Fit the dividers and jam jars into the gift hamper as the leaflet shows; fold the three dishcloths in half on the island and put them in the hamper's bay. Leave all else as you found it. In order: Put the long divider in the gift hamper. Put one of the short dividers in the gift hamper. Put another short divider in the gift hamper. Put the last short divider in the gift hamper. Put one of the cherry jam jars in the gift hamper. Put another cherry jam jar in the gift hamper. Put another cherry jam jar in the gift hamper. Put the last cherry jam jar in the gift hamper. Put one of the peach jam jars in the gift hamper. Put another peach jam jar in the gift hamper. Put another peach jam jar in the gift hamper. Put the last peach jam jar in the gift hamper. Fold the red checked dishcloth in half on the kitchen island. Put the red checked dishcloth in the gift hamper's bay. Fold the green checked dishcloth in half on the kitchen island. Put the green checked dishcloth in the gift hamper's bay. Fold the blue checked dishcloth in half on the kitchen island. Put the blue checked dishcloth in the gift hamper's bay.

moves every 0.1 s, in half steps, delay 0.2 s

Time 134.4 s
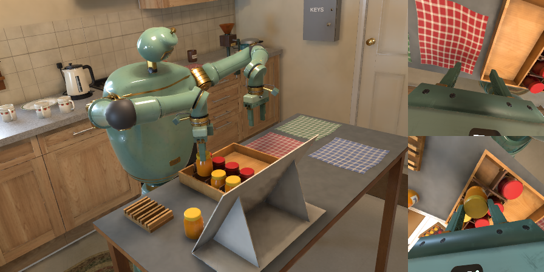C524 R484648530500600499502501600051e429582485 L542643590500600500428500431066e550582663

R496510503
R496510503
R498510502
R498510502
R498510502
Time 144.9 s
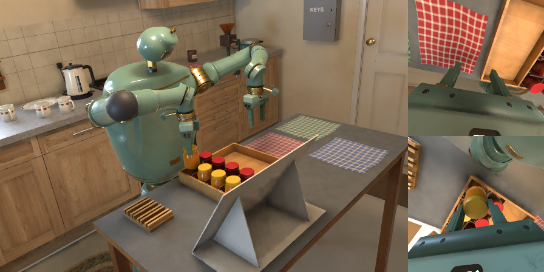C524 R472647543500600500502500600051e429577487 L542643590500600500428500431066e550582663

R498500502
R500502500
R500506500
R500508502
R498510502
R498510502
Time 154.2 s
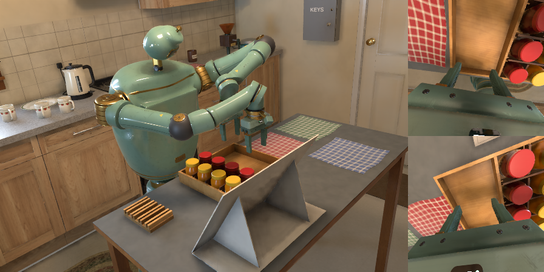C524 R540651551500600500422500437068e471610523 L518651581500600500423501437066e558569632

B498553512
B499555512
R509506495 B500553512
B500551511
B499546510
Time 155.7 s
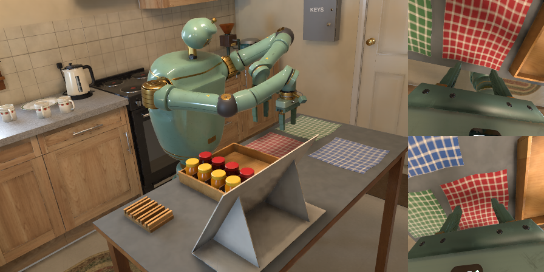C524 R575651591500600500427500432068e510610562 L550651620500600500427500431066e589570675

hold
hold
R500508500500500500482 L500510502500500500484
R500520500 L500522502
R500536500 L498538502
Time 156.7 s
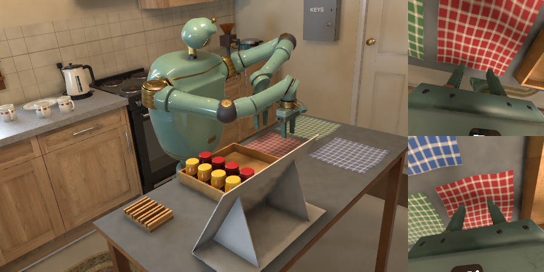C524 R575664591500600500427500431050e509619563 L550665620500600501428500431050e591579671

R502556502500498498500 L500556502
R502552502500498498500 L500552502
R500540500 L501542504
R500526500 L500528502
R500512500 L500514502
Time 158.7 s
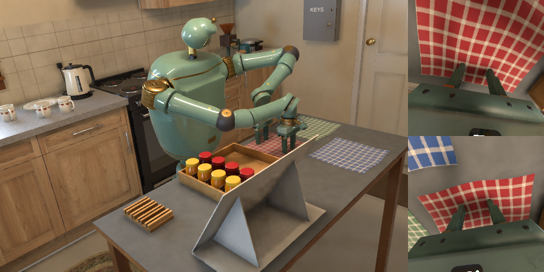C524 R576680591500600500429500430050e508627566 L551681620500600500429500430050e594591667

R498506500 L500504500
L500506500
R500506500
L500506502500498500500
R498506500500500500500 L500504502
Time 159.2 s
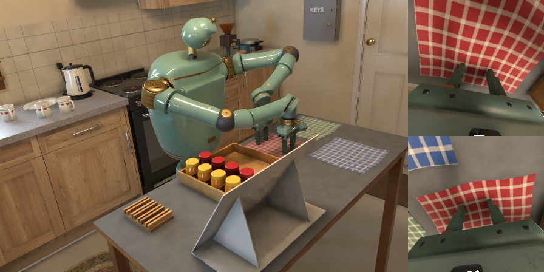C524 R576680591500600500429500430050e508627567 L551681620500600500429500430050e594591667

hold
hold
R500506500502500500497 L498504500500500500497
hold
R498504500502500500497 L500504500500500500497
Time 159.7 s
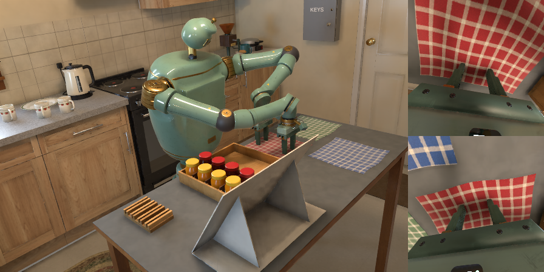C524 R576680591500600500429500430048e508627567 L551681620500600500429500430048e594591667

L500504502
R500506502500500500497 L500504502500500500497
hold
R500504502502500500497 L500504502500500500497
hold
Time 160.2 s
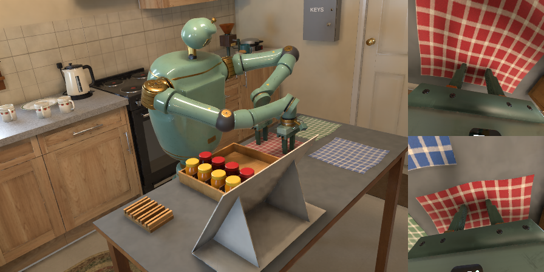C524 R576680591500600499429499429043e508627567 L551681620500600500429500430043e594591667

R500506502500500500497 L500504500500500500497
hold
R500504502502500500497 L500504502500500500497
hold
R500506500500500500497 L500504500500500500497
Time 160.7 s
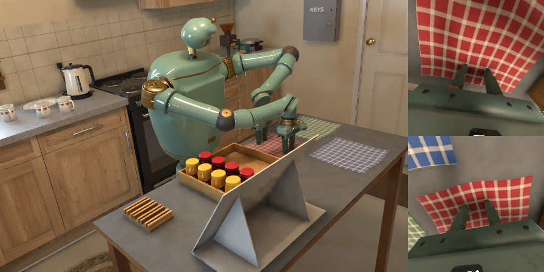C524 R576680591500600500429500429037e508627567 L551681620500600499429500430037e594591667

hold
R500506502500500500497 L500504502500500500497
hold
R500504500502500500497 L500504502500500500497
R500506500
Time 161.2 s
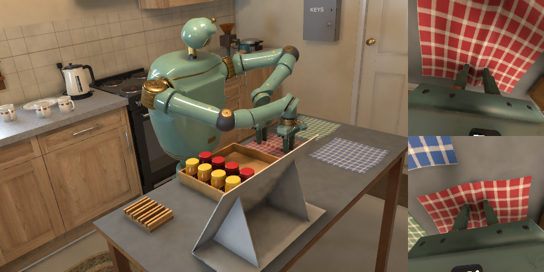C524 R576680591500600499429500429033e508627567 L551681620500600499429500430032e594591667

R500506500500502500497 L500504500500500500497
hold
R500506500500500500497 L500506500502500500497
R500504500
R500506500502500500497 L500504502500500500497
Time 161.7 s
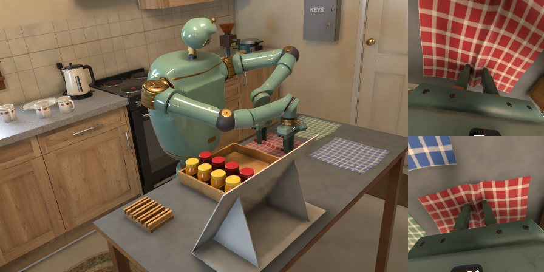C524 R576680591500600499429500430026e508627567 L551681620500600500429500430025e594591667

hold
R500506500500500500497 L500504502500500500497
hold
R500504500500500500497 L500506502500500500497
hold
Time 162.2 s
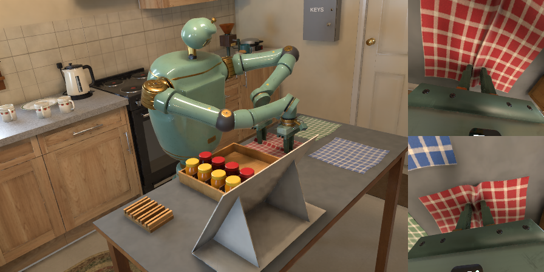C524 R576680591500600500429500430020e508627567 L551681620500600499429500430018e594591667

R500506500502500500497 L500504502502500500497
hold
R500506500500500500497 L500504500500500500497
hold
R500506502500500500497 L502506502500500502497
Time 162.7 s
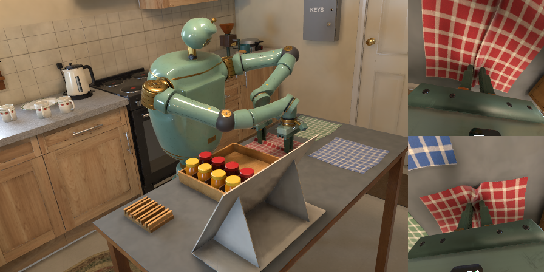C524 R576680591500600500429500429015e508628566 L550681620501600500429500430014e594591667

hold
R500504500500500500497 L500504502500500500497
hold
R500506500502500500497
hold
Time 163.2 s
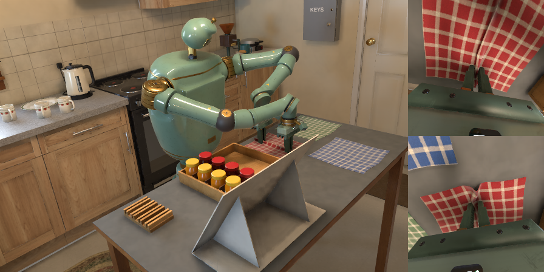C524 R576680591500600499429500429011e508628567 L551681620500600499429500430010e594591667

R500506500500500500497
L500506502
hold
hold
L500504502
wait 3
R500504500
L500506502
R500506500
L500504502
hold
hold
L500504502502500500495
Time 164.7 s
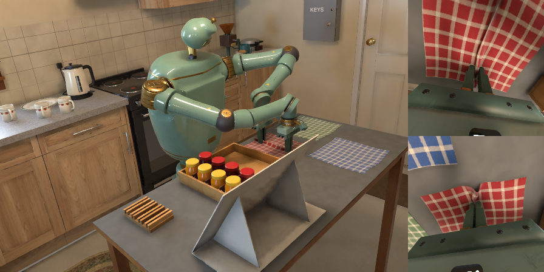C524 R576680591500600500429500429002e508628567 L551681620500600499429500430010e594591667

L500504502502500500495
hold
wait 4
R498500500 L500498500
R498490498 L498488500
R498476498 L498474498
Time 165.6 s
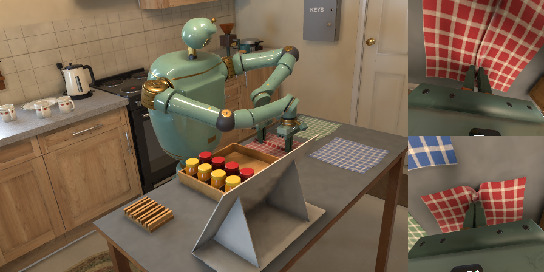C524 R576680591500600500429500429002e508628566 L551681620500600500429500430009e593591667

R496464499 L496464499
R496458499 L494460499
R495458495 L495460497
R493460493 L493460495
R493462491 L491462493
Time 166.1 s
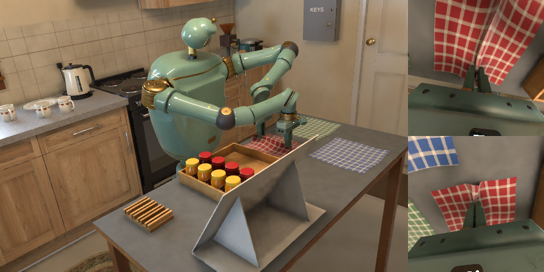C524 R575671590500600500429500429002e508624564 L550671620500600500429500430009e592584668

R489462492 L488462490
R488462490 L486464488
R486464488 L486464488
R486464488 L486464488
R484464486 L484464488
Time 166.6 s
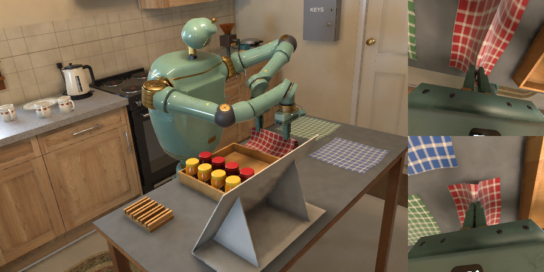C524 R573662588500600500429500429002e507619558 L547662617500600500429500430009e590576666

R484466486 L482466487
R483470484 L481470485
R481474481 L481474483
R479478479 L477478479
R476482477 L474482478
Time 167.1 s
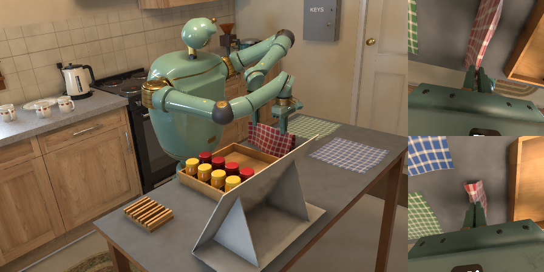C524 R568654584500600500429500429002e505614552 L543654613500600500429500430009e586570663

R474486474 L472486474
R471490472 L472490474
R470492472 L470492474
R472492474 L472490474
R479492481 L477492479
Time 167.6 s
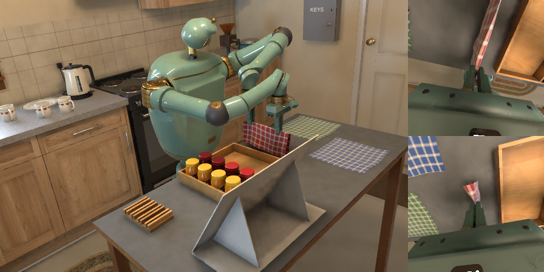C524 R561650577500600500429500429002e499612543 L536651606500600501429501430009e581566654

R486494488 L486496486
R493498493 L493498495
hold
hold
hold
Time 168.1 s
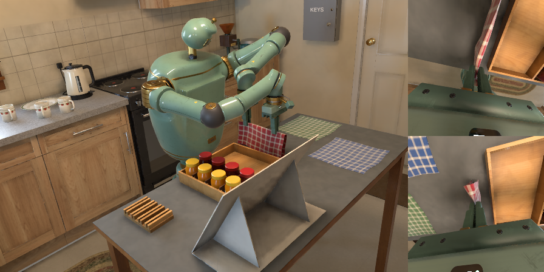C524 R558649574500600500429500429002e496611540 L533650603500600500429500430009e579565650

hold
hold
hold
hold
hold
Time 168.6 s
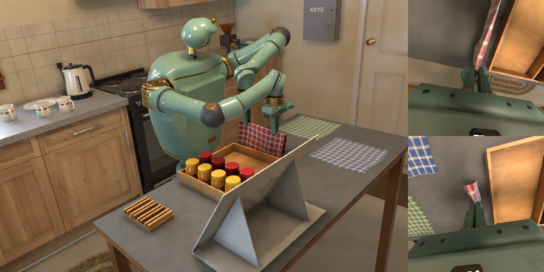C524 R558649574500600500429500429002e496611540 L533650603500600500429500430009e579565650

hold
hold
hold
hold
hold
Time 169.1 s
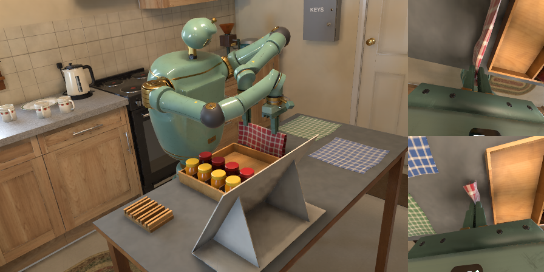C524 R558649574500600500429500429002e496611540 L533650603500600500429500430009e579565650

hold
hold
hold
hold
hold
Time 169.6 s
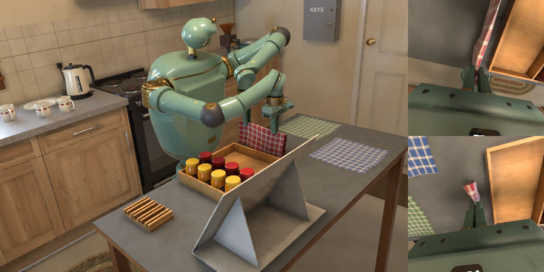C524 R558649574500600500429500429002e496611540 L533650603500600500429500430009e579565650

hold
hold
hold
hold
hold
R501502504 L500502502
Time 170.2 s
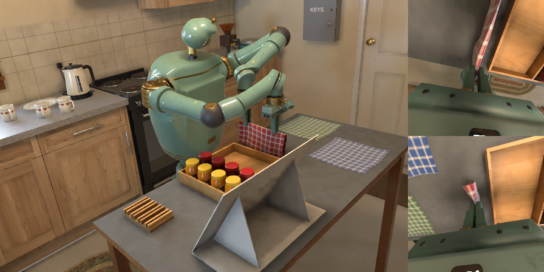C524 R558649574500600500429500429002e496611540 L533650603500600500429500430009e579565650

R503506506 L503508506
R507514509 L507514509
R512520512 L512518512
R512522514 L512522514
R512522514 L512522514
R512520514 L512522514
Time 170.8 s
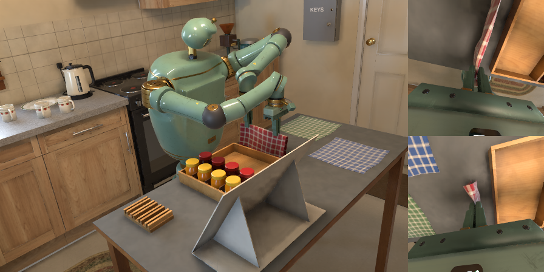C524 R561654577500600500429500429002e498614542 L535654606500600500429500430009e581568652

R512520514 L514520514
R514520514 L515520516
R514520514 L515520516
R514520514 L515520516
R515518516 L515518516
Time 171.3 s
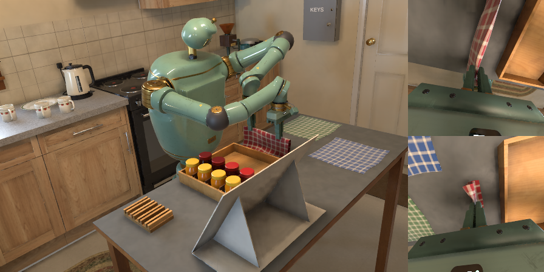C524 R564660580500600500429500429002e501618547 L539660609500600500429500430009e584572655

R515518516 L515518516
R515518516e510518525 L515518516
R515520516 L514520514
R515518516 L514520514
R515520516 L515518516e513520518
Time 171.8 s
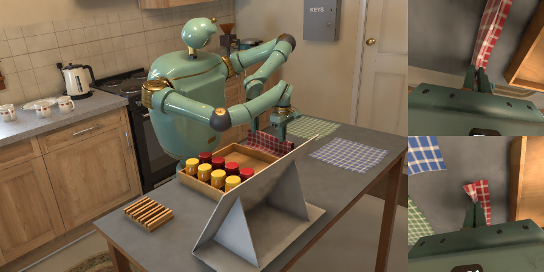C524 R569665584500600500429500429002e504621553 L543665613500600500429500430009e588576659

R514518514 L515518516e515520522
R515518516 L515520516
R515518516 L515520516
R515520516 L514518514
R514520514 L514518514
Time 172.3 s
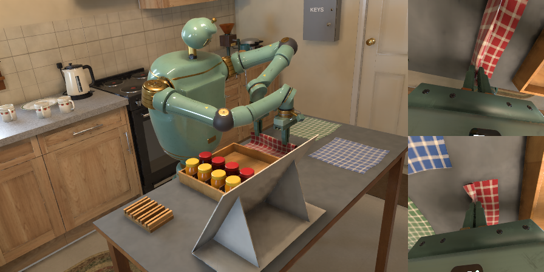C524 R572669588500600500429500429002e506624560 L547670617500600500429500430009e591581664

R514518514 L515520516
R514518514 L515520516
R515518516 L515518516
R515518516 L512518514
R510514513 L510514511
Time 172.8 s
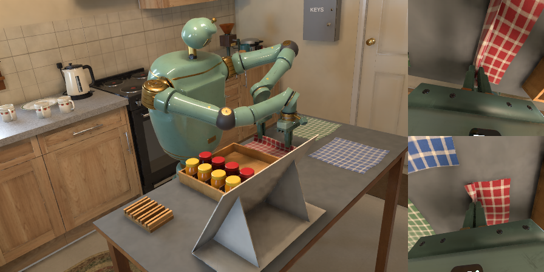C524 R576675591500600500429500429002e509625566 L551675621500600500429500430009e593585668

R507510509 L507508507
L505504505
hold
hold
hold
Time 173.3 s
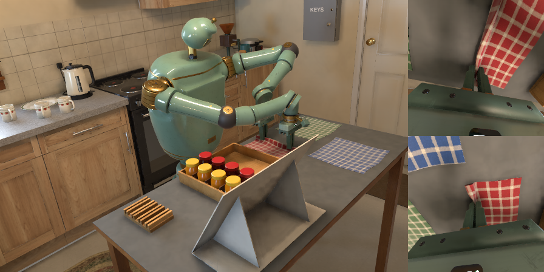C524 R578677593500600500429500429002e510625570 L553678623500600500429500430009e594587671

R498496500500500500540 L498496500500500500540
R500492500500500500540 L498492500500498500540
R500490500500500500540 L498490500500498500536
R498488500500500500518 L498488500
R498486500 L500486500
R500484500 L500484500
